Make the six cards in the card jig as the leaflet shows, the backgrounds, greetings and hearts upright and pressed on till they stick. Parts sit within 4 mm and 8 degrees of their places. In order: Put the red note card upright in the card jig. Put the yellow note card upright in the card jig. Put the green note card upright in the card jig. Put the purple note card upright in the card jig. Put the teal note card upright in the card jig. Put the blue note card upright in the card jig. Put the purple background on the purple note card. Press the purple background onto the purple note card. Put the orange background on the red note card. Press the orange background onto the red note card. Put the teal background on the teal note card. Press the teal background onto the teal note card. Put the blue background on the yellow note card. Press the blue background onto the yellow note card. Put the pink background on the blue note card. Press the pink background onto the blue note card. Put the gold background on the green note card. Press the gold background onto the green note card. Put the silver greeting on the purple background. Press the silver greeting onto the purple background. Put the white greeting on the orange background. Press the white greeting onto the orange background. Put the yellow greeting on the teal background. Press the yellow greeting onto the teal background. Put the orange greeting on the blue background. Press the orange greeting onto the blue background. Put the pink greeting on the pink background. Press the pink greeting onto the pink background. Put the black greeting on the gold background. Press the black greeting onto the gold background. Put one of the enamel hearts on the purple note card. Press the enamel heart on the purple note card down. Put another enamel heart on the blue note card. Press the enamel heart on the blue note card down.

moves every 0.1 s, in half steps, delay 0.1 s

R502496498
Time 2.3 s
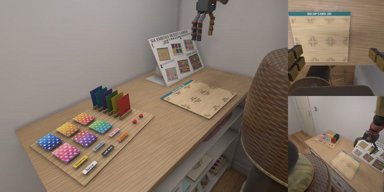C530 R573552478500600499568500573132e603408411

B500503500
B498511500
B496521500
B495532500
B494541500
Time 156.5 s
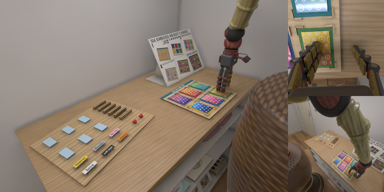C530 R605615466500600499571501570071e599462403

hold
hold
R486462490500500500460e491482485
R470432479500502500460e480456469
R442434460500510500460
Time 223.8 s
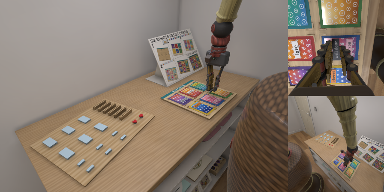C530 R586606450500600499570499429016e588446398

R572522550
R554532537
R528524517
hold
R499496496
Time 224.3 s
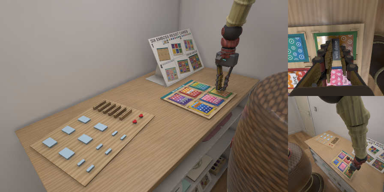C530 R598612458500600498570499428016e595453403

hold
hold
Re497516486
hold
hold
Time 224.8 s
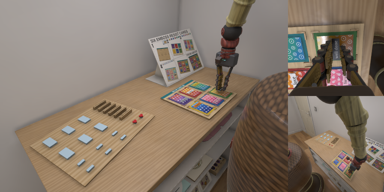C530 R598612458500600499570499428016e595454402

R497508496
R497522496
R497522496
R500512498
hold
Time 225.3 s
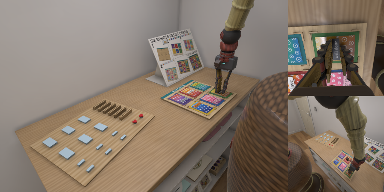C530 R597616458500600499570499428016e595457403

hold
R499500496500500500510
hold
hold
hold
hold
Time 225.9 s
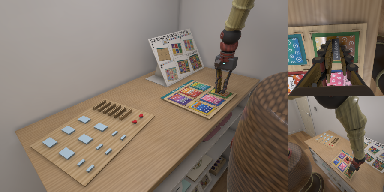C530 R597616458500600499570499428017e595457403

hold
hold
hold
hold
hold
R506490491
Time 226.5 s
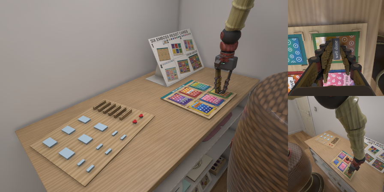C530 R597616458500600499570499428024e595457403

R512480486
R519482482
R522492478
R513502483
R501506496
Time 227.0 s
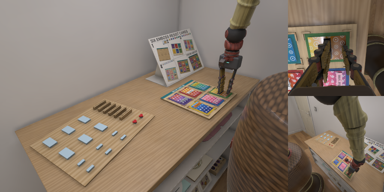C530 R601614454500600499570499428026e598454401

R496512499500500500500
R498510498
R501510494
hold
hold
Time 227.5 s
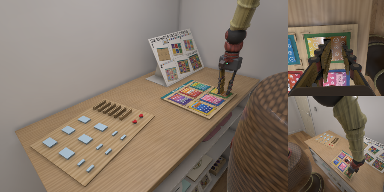C530 R601615455499600500570500428025e598456402

R501506494
R501498496
R501488496
R501486496
hold
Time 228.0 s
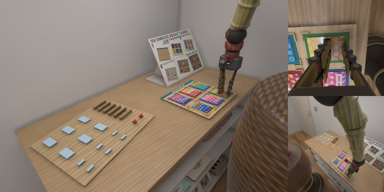C530 R601614455500600499570500428026e597454401

hold
R499496496
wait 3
R499496496
hold
Re497508492
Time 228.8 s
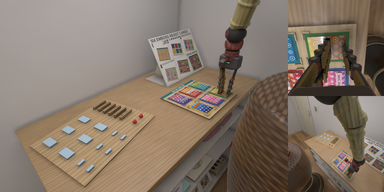C530 R601614454500600499570499428026e597454401

hold
hold
R486464490500500500504
R468434481
R440434472502496500500
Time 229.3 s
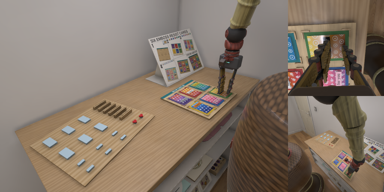C530 R599610454500600499570499428026e595448398

R415460459
R402482455500494500500
R400494455500494502500
R402500453498494502500
R402498453498494502500
